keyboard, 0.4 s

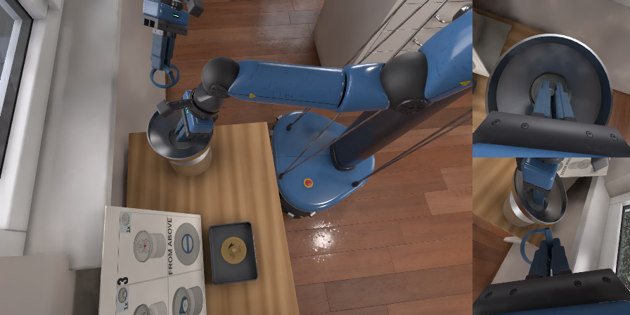R -159 493 411, -23 70 -68, -50 -68 -53, 10. L -116 592 276, -47 88 -11, -25 0 97, 10. Base. Camera 751, 3 94 34, 100 -4 0

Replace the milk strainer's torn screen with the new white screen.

R> x10 L> f1 z22
